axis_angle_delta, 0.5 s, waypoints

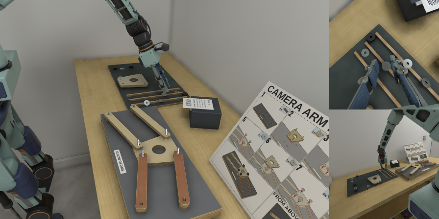R 666 -12 61, 40 -21 -89, -47 -88 0, 30. Base. Camera 302 -897 541, 33 78 -53, 93 -36 5

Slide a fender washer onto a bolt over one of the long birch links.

position: 0.0 0.0 -2.2
base: 0.0 0.0 0.0
